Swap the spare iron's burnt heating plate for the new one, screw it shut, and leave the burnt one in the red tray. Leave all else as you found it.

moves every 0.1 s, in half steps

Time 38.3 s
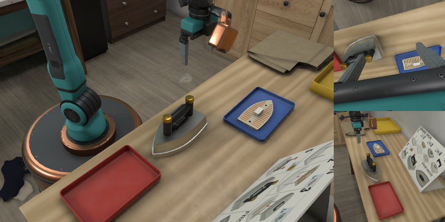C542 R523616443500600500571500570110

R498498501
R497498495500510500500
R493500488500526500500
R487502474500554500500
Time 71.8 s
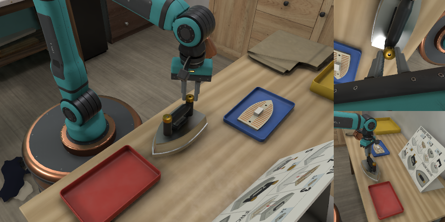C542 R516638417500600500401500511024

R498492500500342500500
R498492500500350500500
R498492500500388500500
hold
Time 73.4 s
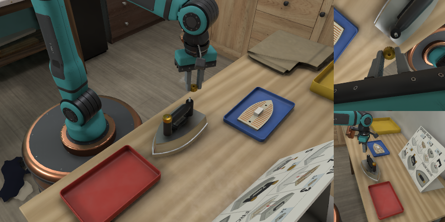C542 R520635427500600500402499482024

R524540575500628498500
R524540575500628498500
R524542575500630498500
R524542575500630498500
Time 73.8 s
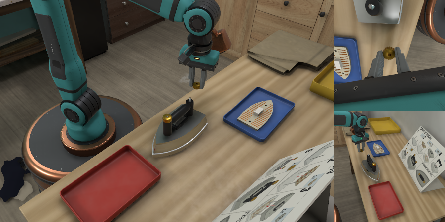C542 R524642439500600499412500548024

R524542575500630498500
R524542575500628498500
R522540575500628498500
R522542573500628498500
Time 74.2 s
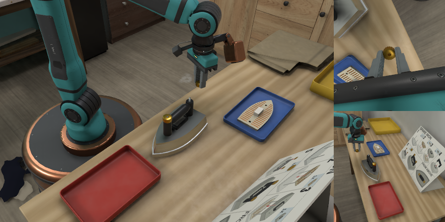C542 R528649450500600500462500593024

R520548566500624498500
R519556560500612498500
R512564544502580500500
R508566528
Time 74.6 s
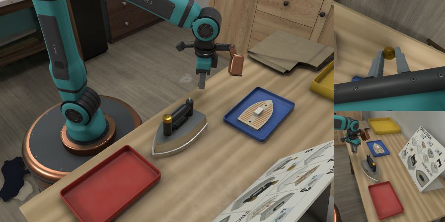C542 R531657459500600500517500599024

R503554515
R499540506
R498522501
hold
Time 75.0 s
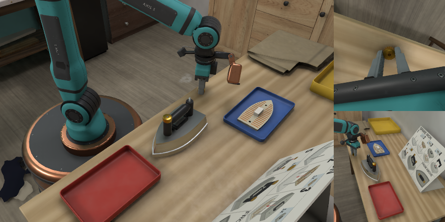C542 R531664460500600500522500598024

hold
hold
R498498501498500500516
hold
hold
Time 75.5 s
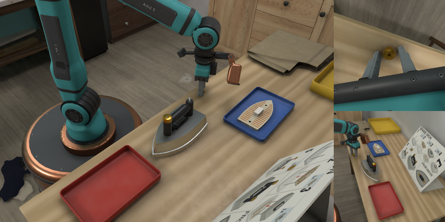C542 R531664460500600500522500598040

R498498500
R498494500
R498478500
R497458497500504500500
R491432488500528498500
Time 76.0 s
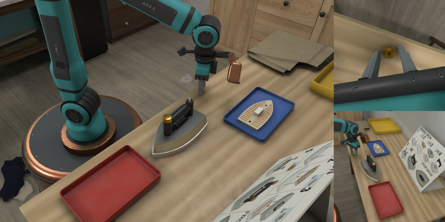C542 R531663460500600500522501598040

R485416476500556498500
R478408462500588500500
R474408453500608500500
R470414444500620500500
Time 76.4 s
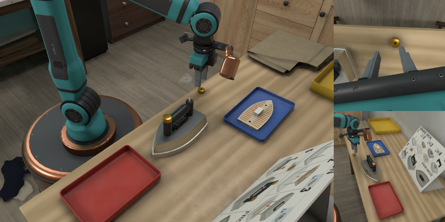C542 R529650455500600500556500583040

R467422439500626500500
R464432434500628500500
R463440432500630500500
R460448427500630500500
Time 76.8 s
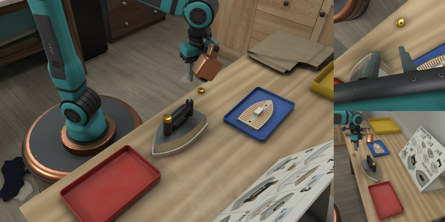C542 R524639445501600500595499530040

R458456423500630502500
R457464418500630502500
R456472416500630502500
R453480411500630502500
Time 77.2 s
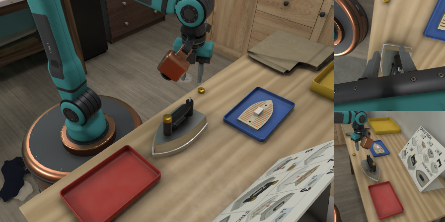C542 R518633433500600500593500462040

R451488409500628500500
R450494404500628500500
R448496404500628500500
R448498404500630502500
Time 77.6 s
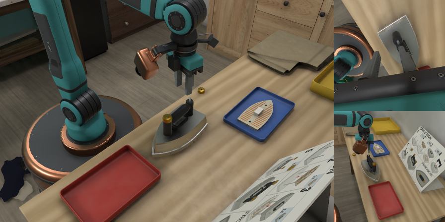C542 R511631421501600500555500417040

R448498404500630502500
R450498404500628502500
R451498409500624500500
R458498423500604500500
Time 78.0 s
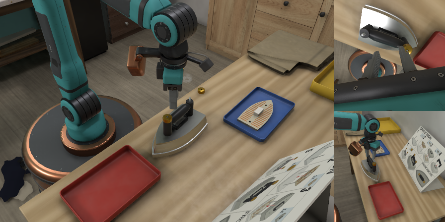C542 R503631404500600500482500402040

R467498441500582500500
R478498462500550502500
hold
R496498493498510501500
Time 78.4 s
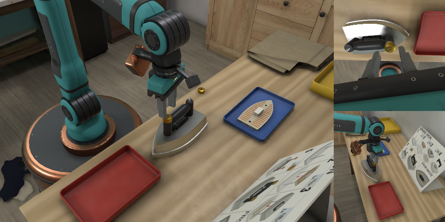C542 R499631397500600501448500414040

hold
hold
hold
R500516502
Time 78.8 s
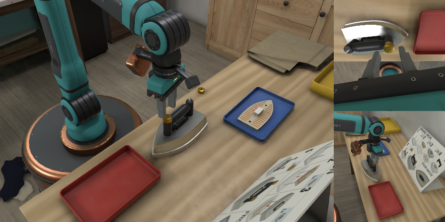C542 R499631396500600500447500415040

R500532502
R500542502
R500540502
R500526502
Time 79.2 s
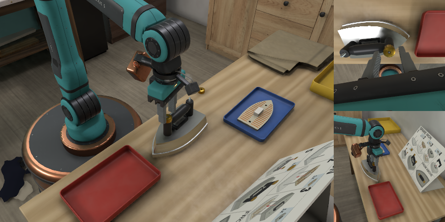C542 R499637396500600500447500415040

R500514502500500498500
hold
hold
hold
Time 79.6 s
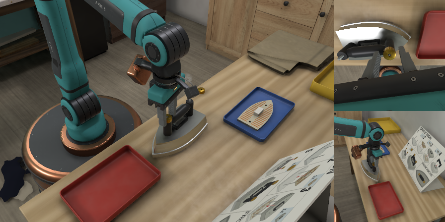C542 R499639396500600500447500415040

R498498501500500500472
hold
hold
hold
R498498501500492500500
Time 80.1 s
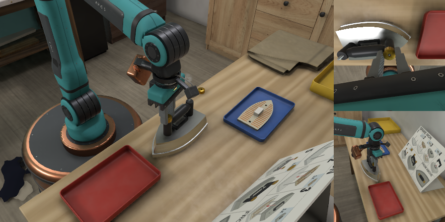C542 R499639396500600500447500415024

R500498502500454500500
R500498502500408500500
R500498500500370500500
R500498500500352500500
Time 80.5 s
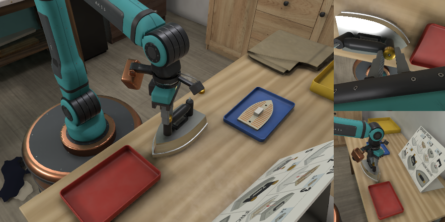C542 R499639396500600500480500402024

R500498500498346500500
R500498500498344500500
R500498502498342500500
R500498502498342500500
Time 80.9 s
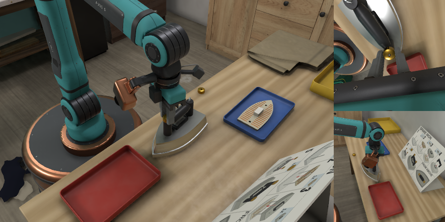C542 R499639396500600501558500419024

R500498502498342500500
R500498502498342500500
R500498502498342500500
R500498502499342498500
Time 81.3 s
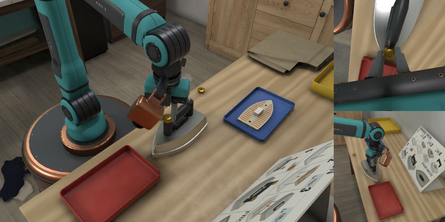C542 R499639396499600500599501489024

R500498502500342498500
R500498502500342498500
R500498502500342498500
R500498502500342498500
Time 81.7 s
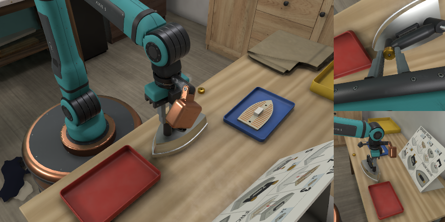C542 R499639396500600500581500559024

R500498502500342498500
R500498502500342500500
R500498502500342500500
R500498502500342500500
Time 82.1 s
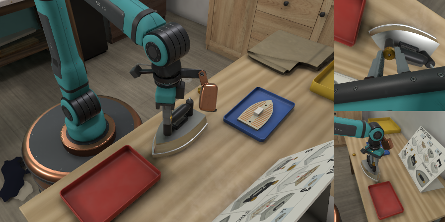C542 R499639396500600500500500600024

R500498502500342500500
R500498502500344500500
R500498500500344500500
R500498500500342500500
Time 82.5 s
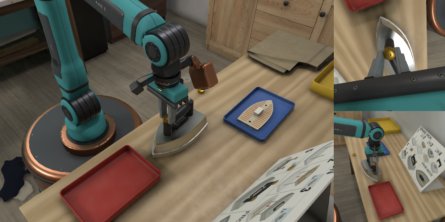C542 R499639396500600500433500574024

R500498500500342500500
R500498502500342500500
R500498502500342500500
R500498502500350500500
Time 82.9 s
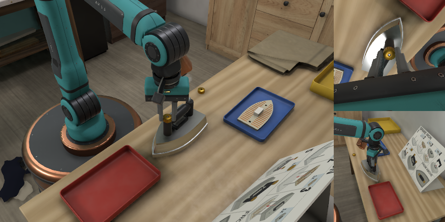C542 R499639396500600500401500490024

R500498502500388500500
R500498502500434500511
hold
hold
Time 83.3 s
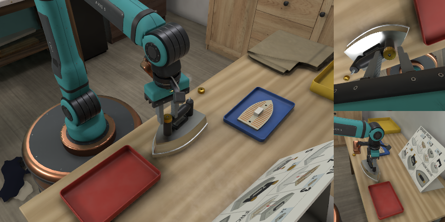C542 R499639397500600500416500445035

hold
R498496500500508500500
R498496500500546500500
R498498500500592500500
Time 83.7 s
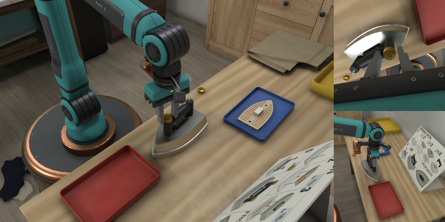C542 R499638396500600500416500445035

R498498501500630500500
R498498501500648500500
R498498501500656500500
R500498502500658500500
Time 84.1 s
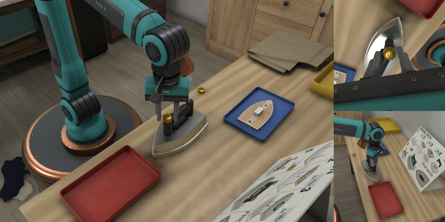C542 R499638396500600500401500517035

R500498502500658500500
R500498502500658500500
R498498501500658500500
R498498501498658500500
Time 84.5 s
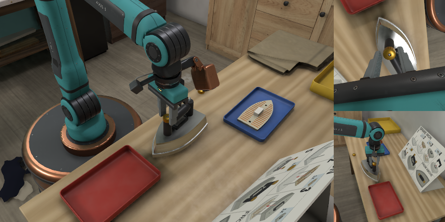C542 R499639396500600501447499585035

R498498501498658500500
R500498502498656500500
R500496502499656498500
R500498502500656498500
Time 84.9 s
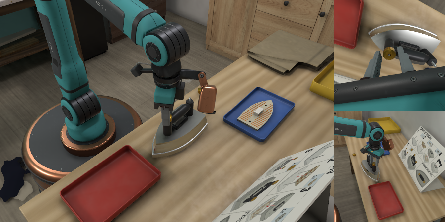C542 R499639396500600500517500599035

R498498501500658500500
R498498501500658500500
R500498500500658500500
R500498500500658500500
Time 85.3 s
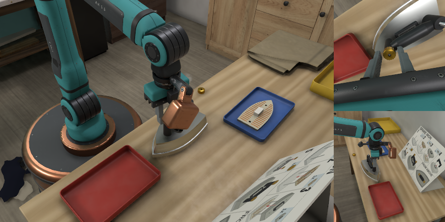C542 R499639396500600500590500544035

R500498502500658500500
R498498501500658500500
R498498501500658500500
R498498501502658500500
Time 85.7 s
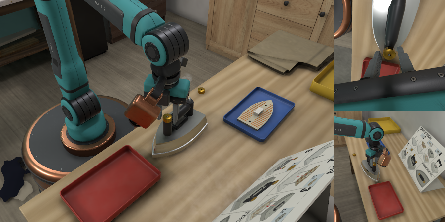C542 R499639396501600500596499473035

R500498502502658500500
R500498500502658500500
R500498500502656500500
R500498502502656500500
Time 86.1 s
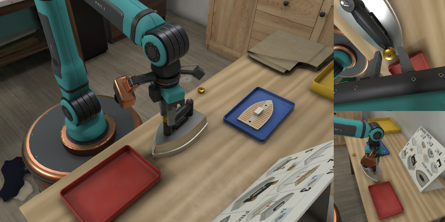C542 R499639396501600500534500406035

R500498502502656500500
R498496501500650500500
R498496501500612500500
R498498501500566500500
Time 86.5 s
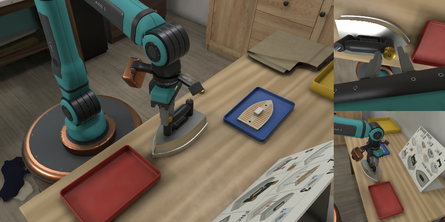C542 R499638396500600500458500409035

hold
hold
hold
hold
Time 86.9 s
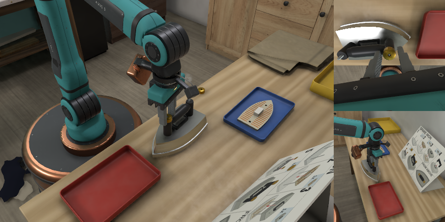C542 R499639396500600500447500415035

R500496500500500500477
hold
hold
hold
R500498502500492500500
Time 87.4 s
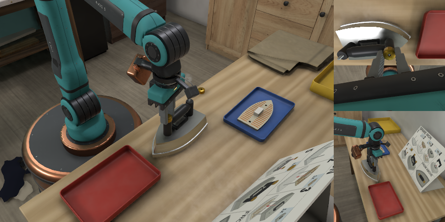C542 R499639396500600500447500415024

R500496502500454500500
R500496502500408500500
R500496500500370500500
R500496500500352500500
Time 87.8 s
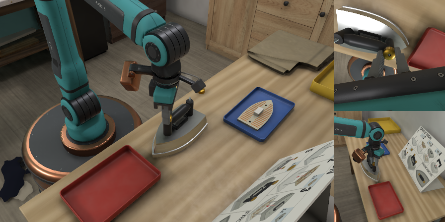C542 R499639396500600500490500400024

R500496500500346500500
R500496502500344500500
R500496502500342500500
R500496502500342500500
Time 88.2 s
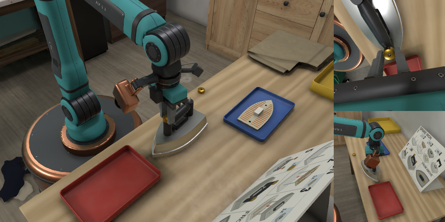C542 R499638396500600500567500426024

R500496502500342498500
R500496502500342498500
R500496502500342498500
R500496502498342500500
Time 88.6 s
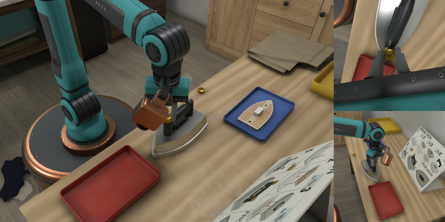C542 R499638396500600500600500500024

R500496502498342500500
R500496502498342500500
R500496502500342500500
R500496502500342500500
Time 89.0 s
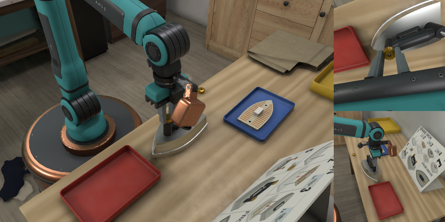C542 R499638396500600500567500574024

R500496502500344500500
R500496502500344500500
R500496502500342500500
R498496501500342500500
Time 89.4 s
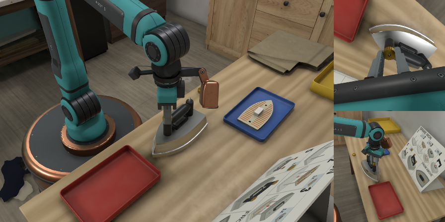C542 R499638396500600500490500599024

R498496501500342500500
R498496501500342500500
R500496502500342500500
R500496502500342500500
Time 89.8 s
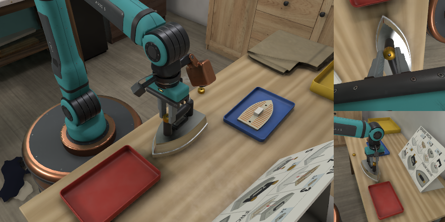C542 R499638396500600500419500559024

R500496502500342500500
R500496502500342500500
R500496502500342500500
R500496500500350500500
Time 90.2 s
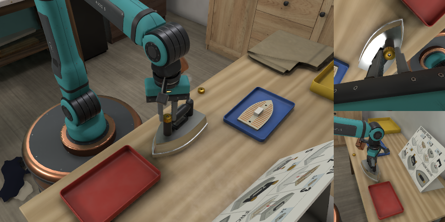C542 R499638396500600500402500479024

R500496500500390500500
R500498500500434500511
hold
hold
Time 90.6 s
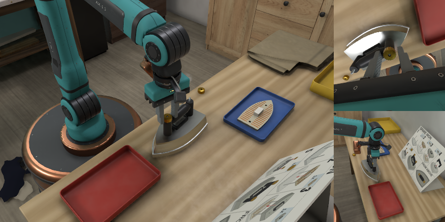C542 R500638396500600500417500444035

R498498501
R498498501498508500500
R498496501498548500500
R498498501500592500500
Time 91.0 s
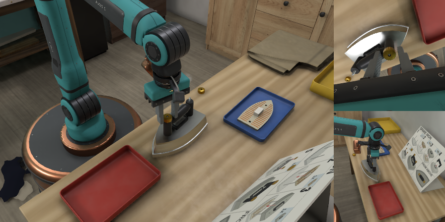C542 R499638396500600500412500453035

R498498501500630500500
R498498501500648498500
R500498502500656498500
R500498502500658498500
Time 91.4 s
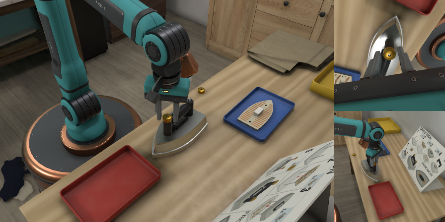C542 R499638396500600500401500517035

R500498502500658500500
R498498501500658500500
R498498501500656500500
R498496501500658498500
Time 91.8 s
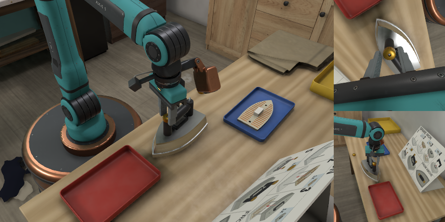C542 R499638396500600500447500585035

R500498502500658498500
R500498502500658500500
R500498502500658500500
R498498501500656500500
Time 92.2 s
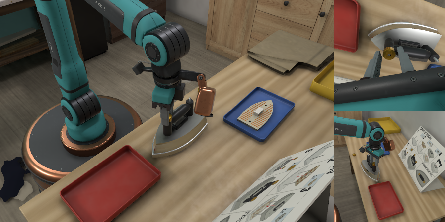C542 R499638396500600501527499596035

R498498501498656500500
R498498501500658500500
R500498500500658500500
R500498500500658500500
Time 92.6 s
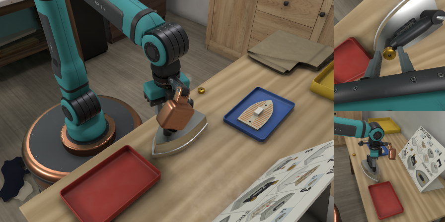C542 R499638396501600500594499535035

R500498500500658502500
R500498502500658502500
R500498502500658500500
R500498502500658500500
